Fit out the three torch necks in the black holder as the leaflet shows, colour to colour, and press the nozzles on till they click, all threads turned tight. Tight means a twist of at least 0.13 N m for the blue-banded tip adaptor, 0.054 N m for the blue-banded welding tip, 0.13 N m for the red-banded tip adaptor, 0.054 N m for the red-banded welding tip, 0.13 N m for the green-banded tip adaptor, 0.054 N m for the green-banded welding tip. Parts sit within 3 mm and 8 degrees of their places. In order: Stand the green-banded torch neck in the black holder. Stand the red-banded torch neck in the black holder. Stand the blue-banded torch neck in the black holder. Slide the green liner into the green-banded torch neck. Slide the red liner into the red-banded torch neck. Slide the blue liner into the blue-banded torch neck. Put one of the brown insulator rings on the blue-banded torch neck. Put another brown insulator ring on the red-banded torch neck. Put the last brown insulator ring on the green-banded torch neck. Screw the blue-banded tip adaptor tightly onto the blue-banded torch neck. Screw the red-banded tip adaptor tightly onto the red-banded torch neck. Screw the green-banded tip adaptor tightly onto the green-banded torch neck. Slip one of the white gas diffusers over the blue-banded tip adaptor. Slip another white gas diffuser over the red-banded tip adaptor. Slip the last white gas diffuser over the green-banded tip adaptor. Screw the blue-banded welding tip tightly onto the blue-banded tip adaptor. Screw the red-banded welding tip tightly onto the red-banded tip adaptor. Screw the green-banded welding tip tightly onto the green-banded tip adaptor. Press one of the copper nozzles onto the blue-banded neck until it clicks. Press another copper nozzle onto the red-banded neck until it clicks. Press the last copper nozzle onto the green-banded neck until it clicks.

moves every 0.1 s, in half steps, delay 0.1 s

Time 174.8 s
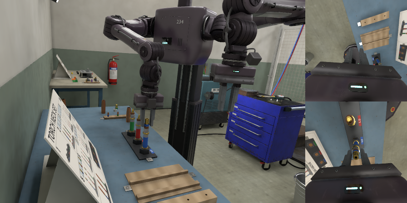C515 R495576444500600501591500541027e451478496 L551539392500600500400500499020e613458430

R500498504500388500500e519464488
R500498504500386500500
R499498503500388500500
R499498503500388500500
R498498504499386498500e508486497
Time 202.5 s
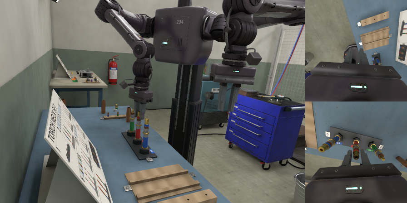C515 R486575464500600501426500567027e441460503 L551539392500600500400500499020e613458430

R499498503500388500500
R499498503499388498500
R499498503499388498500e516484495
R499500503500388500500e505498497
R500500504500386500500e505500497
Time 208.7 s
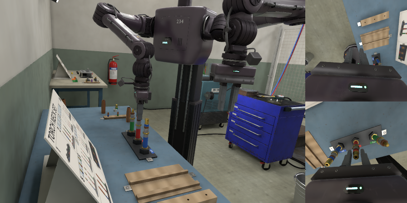C515 R486575464500600501472499596027e438466504 L551539392500600500400500499020e613458430

R499500503499388498500e524462489
R499498503499388498500
R499496503500388500500
R499496503500388500500
R499500503500386500500
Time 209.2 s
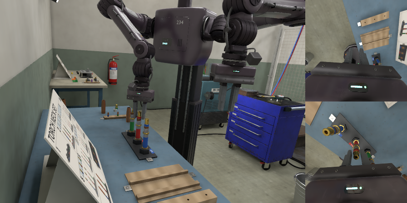C515 R486575464500600500402500520027e445455502 L551539392500600500400500499020e613458430

R499500503500386500500e519482493
R499498503499388498500e502498499
R499498503499388498500e500500500
R498500504500388500500e503500498
R500498504500388500500e503500498
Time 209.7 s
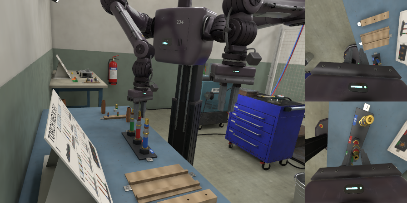C515 R486575464500600500437500423027e448451500 L551539392500600500400500499020e612458430

R502498503500388500500e497508499
R499500503500386500500e499506498
R499500503500412500473e499506498
R499498503500458500500
hold
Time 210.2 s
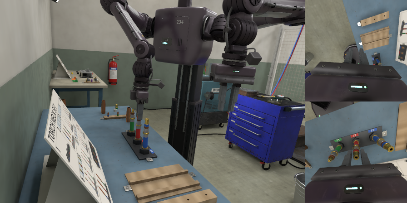C515 R486575464500600500524500403027e448451500 L551539392500600500400500499020e613458430

hold
hold
hold
R499498503500526500500
R499498503500572500500
R499498503500604500500
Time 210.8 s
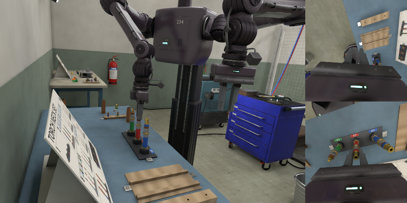C515 R486575464500600500518500402018e447452501 L551539392500600500400500499020e613458430

R499498503497612499500
R499498503498612501500
R499498503500612500500
R499498503500614500500
R499498503500614500500
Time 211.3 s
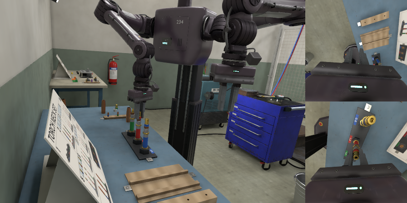C515 R486575464500600500424500435018e440463504 L551539392500600500400500499020e613458430

R499498503500612500500
R499498503498612501500
R500498504498612501500e491532508
R500498504500614500500
R499498503500614500500
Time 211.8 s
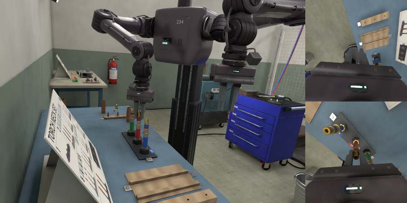C515 R486575464500600500407500537018e435473507 L551539392500600500400500499020e613458430

R499498503500612500500e495530508
R499498503500612500500e499516503
R501498502500612500500e502504499
R502498503500614500500e506496494
R500498504500614500500e502500499
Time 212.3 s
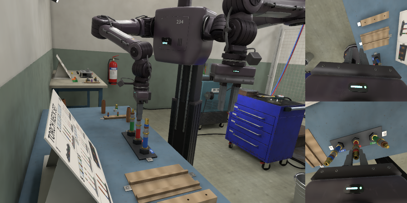C515 R486575464500600500489500599018e434479509 L551539392500600500400500499020e613458430

R499498503500612500500e502502499
R499498503500612500500e502504499
R499498503500614500500e504500495
R499498503500614500500e504498495
R499498503500612500500e502502499
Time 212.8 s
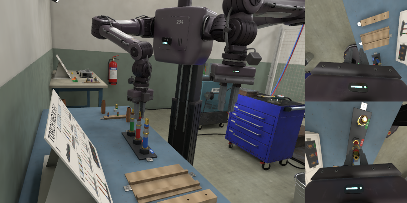C515 R486576464500600500583500556018e434479509 L551539392500600500400500499020e613458430

R499498503500612500500e503502498
R499498503500588500500
R500498504500542500500
hold
hold
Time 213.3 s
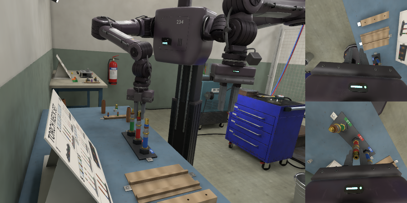C515 R486576464500600500597500476018e434480509 L551539392500600500400500499020e613458430

R499498503500498500510
R499498503500500500509
hold
hold
hold
hold
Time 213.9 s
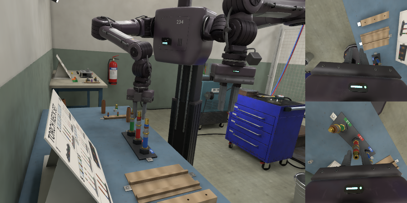C515 R486575464500600500597500475028e434480509 L551539392500600500400500499020e613458430

R499500503500492500500
R499500503500450500500
R499498503500408500500e510472486
R502498503500392500500
R502498503498388501500
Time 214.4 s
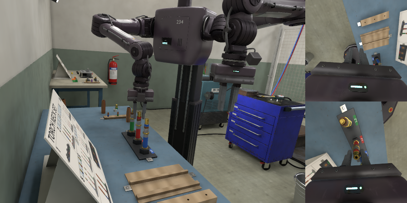C515 R486576464500600500597500522027e434477508 L551539392500600500400500499020e613458430

R499498503500386500500e513468487
R498498504500388500500
R499498503499388498500e512464490
R499498503500386500500
R499498503500388500500
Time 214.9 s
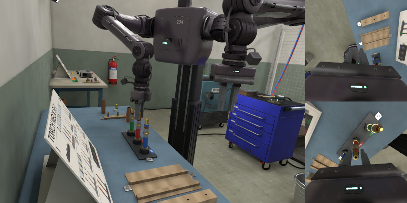C515 R486575464500600500526500597027e437468505 L551539392500600500400500499020e613458430

R500500504500388500500e519468488
R499500503500388500500
R499498503500386500500e527462487
R499498503500386500500
R499498503499388498500
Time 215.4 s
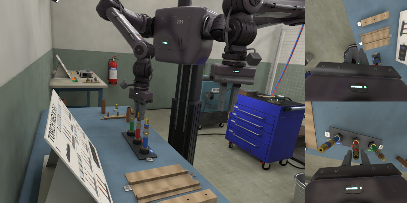C515 R486576464500600500426499567027e443458502 L551539392500600500400500499020e613458430

R499498503499388498500
R499498503500388500500e519482493
R499498503500388500500e505500497
R499498503500388500500e502502499
R499500503500388500500e503500498
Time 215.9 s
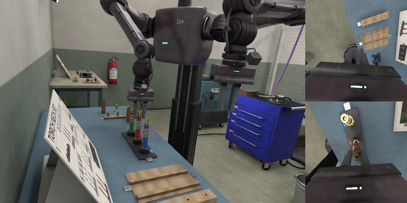C515 R486576464500600500406500467027e448452500 L551539392500600500400500499020e613458430

R499500503500386500500e503500498
R499498503499386498500e500502500
R499498503499386498500e502500499
R499498503500388500500e505500497
R501498502500396500473e499508498
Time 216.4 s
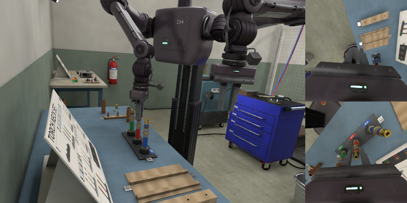C515 R486575464500600500486500401027e448451500 L551539392500600500400500499020e613458430

R501500502500436500500
R499500503500478500500
hold
hold
hold
R499498503500508500500
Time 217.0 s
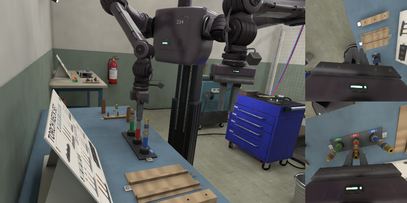C515 R486576464500600500525500403018e448451500 L551539392500600500400500499020e613458430

R499498503500548500500
R499498503500592500500
R499498503500610500500
R499498503500612500500
R500498504500612500500
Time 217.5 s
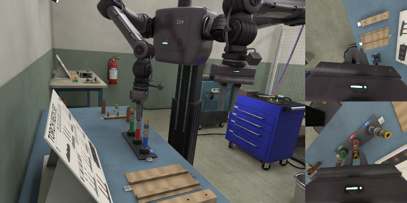C515 R486576464500600500468500405018e443457502 L551539392500600500400500499020e613458430

R500498504498612501500
R500498504500614500500
R499498503500614500500
R499498503500612500500
R499498503500612500500e489530509
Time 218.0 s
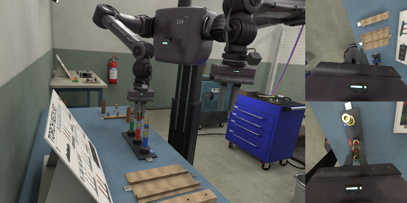C515 R486576464500600500401500484018e437468505 L551539392500600500400500499020e613458430

R499498503500612500500
R499498503498612501500
R500498504498614501500
R500498504500614500500e495528508
R499498503500612500500e503508498
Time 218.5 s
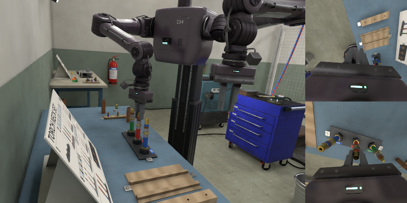C515 R486576464500600500440500580018e434477508 L551539392500600500400500499020e613458430

R499498503500612500500e502504499
R501498502500614500500e502502499
R502498503500614500500e502502499
R500498504500612500500e502500499
R499498503500612500500e500502500
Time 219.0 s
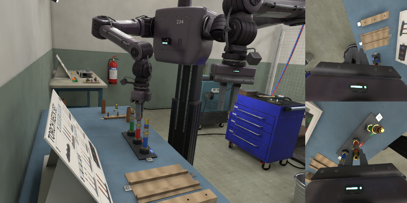C515 R486576464500600500543500590018e434479509 L551539392500600500400500499020e613458430

R499498503500614500500e502496496
R499498503500614500500e500502500
R501498502500614500500
R499498503500608500500
R500498504500566500500
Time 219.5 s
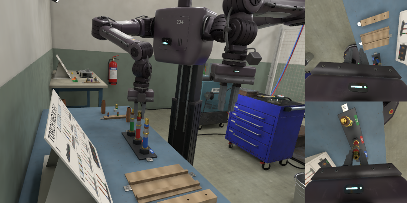C515 R486576464500600500600500505019e434481509 L551539392500600500400500499020e613458430

R500498504498522501500
hold
R499500503500502500500
hold
R499500503500502500510
R499500503500500500509
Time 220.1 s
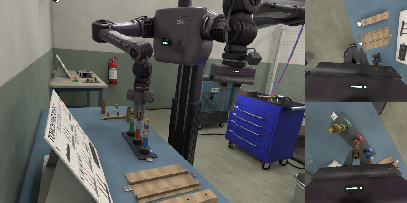C515 R486576464500600500597500476018e434484510 L551539392500600500400500499020e613458430

hold
hold
hold
hold
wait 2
R501472502e498464494
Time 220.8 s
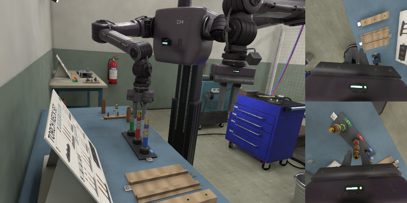C515 R486576464500600500597500476027e434484510 L551539392500600500400500499020e613458430

R499446503e496438493
R499434503e498432494
R500436504e500426496
R500450504e505442497
R499468503e506462498
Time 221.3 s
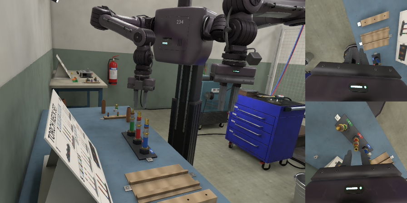C515 R486561464500600500597500476027e433469509 L551539392500600500400500499020e613458430

R499484503e503486498
Re500494500
hold
hold
B500500499
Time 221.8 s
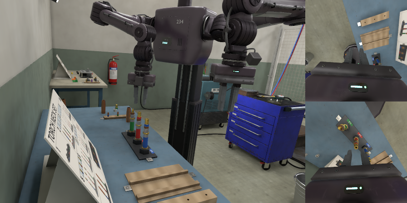C515 R486559464500600500597500476027e434464509 L551539392500600500400500499020e612458430

B499501492
B498504480
B497507465
B496509453
B496511443
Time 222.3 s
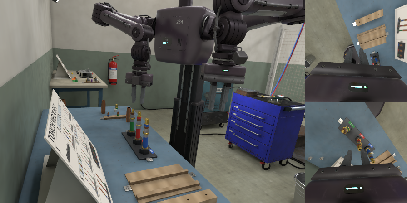C515 R482559468500600500595500469027e434464515 L541539391500600500400500507020e608458425

B495513435
B494514430
B494514429
B495513431
B496512436
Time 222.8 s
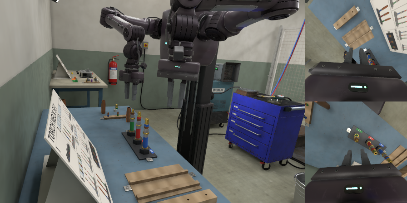C515 R473559483500600500584500445027e437464540 L510539393500600500405500532020e584458410

B496511444
B496509454
B497506467
B498503481
hold
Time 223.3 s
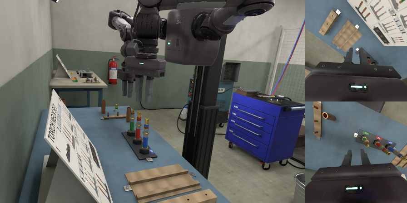C515 R469559494500600500573500431027e445464558 L489539399500600500412500548020e562458402

hold
hold
hold
hold
R496506527500488500511
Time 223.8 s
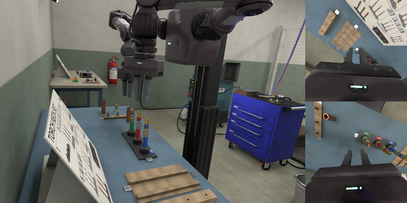C515 R468559495500600500572500431027e445464560 L488539400500600500413500549020e561458402

R488512555500476500500
R478520585500464500500
R472526605498452501500e488494590
R470530616500446500500e493492601
R471530618500446500500e502496603
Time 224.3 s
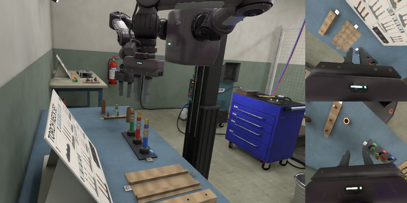C515 R463564515499600500591500458038e442463575 L488539400500600500413500549020e561458402

R470530616500444500500e510496612
R470530616500444500500
R471532618500444500500e533528623
R469530619500444500500e547540626
R468532622500444500500e560538621 Le493500500
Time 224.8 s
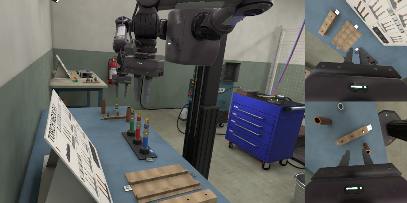C515 R455573547500600500600500510038e447465608 L488539400500600500413500549020e561458402

R469532619500444500500e569528608
R469532619501444502500e575524592 Le493498500
R470532616501444502500e573518574
R471534608500446500500e564512556
R473538600500450500500e551510539
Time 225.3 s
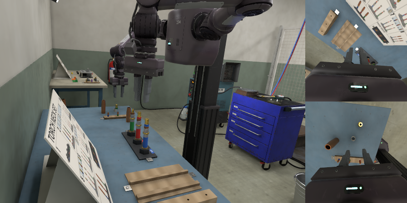C515 R446582580500600500581500559038e467472637 L488539400500600500413500549020e561458402

R479540579501458502500
R484540557501466502500
R492532531500476500500
R499524513500486500500
R501512502
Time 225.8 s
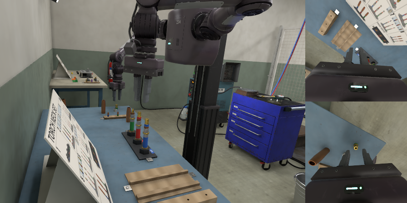C515 R441593596501600500558500581038e475474642 L488539400500600500413500549020e561458402

R503504501501498502500
hold
hold
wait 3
R502498499
R502498496
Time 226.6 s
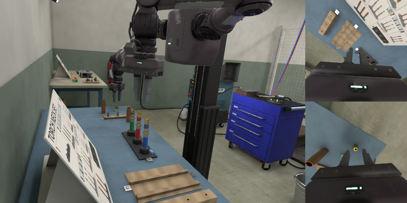C515 R441594596500600500557500582038e474475642 L488539400500600500413500549020e561458402

hold
hold
hold
R502518499
R501538497498500501500
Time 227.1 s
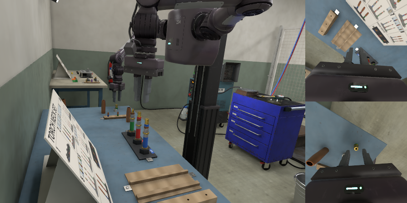C515 R441594596500600500557500582038e474475642 L488539400500600500413500549020e561458402

R502546499
R501544502e481524481
R503536501e487520487
R503524501500500500462e490518488
R500512500e493508493
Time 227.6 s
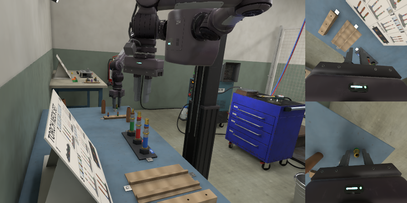C515 R441606595500600500557500582038e469479638 L488539400500600500413500549020e561458402

hold
hold
hold
hold
hold
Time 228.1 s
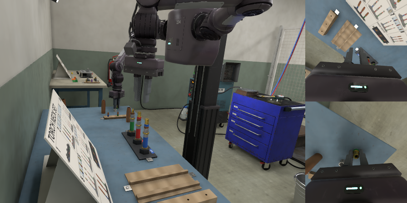C515 R441607595500600500557500582018e469480637 L488539400500600500413500549020e561458402

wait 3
R505480492500488500500
R509462480500470500500
R519452452500444500500
R527450424500418500500
R533452406500404500500e460494464
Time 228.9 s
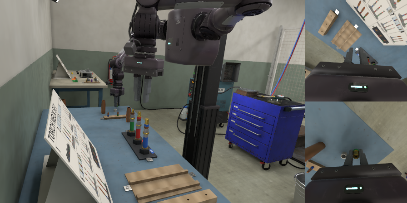C515 R443600590500600500535500594018e469479638 L488539400500600500413500549020e561458402

R536456399500400500500e449494449
R535458398500398500500e444496438
R536460397500398500500e441496426
R537460398500398500500e440490413
R537460398500398500500e444490408
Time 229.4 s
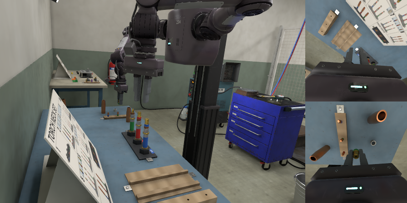C515 R452588562500600500443500582018e456477624 L488539400500600500413500549020e561458402

R536458399500398500500e451488401
R537458398500398500500e459482386
R536460399500398500500e468480386
R536460399499400498500e477474385
R535460398499400498500
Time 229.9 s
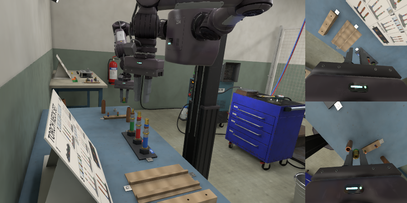C515 R462577533500600500400500497018e443473595 L488539400500600500413500549020e561458402

R536458399500398500500
R536458399500398500500
R536462399500400500500
R536466404499404498500
R533474410497410499500
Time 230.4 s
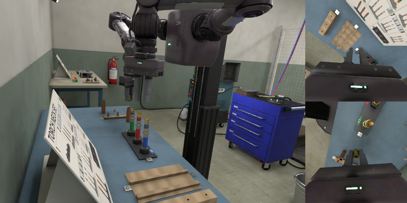C515 R471566504500600501447501415018e444464564 L488539400500600500413500549020e561459402

R527488426497424499500
R521502444500440500500
R511512469498458501500
R504516491498474501500
R500512500500488500500
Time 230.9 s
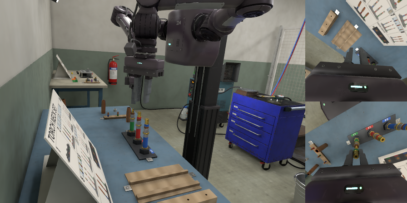C515 R477564485500600501510501400018e451460545 L489539400500600500413500549020e561459402

hold
hold
hold
hold
hold
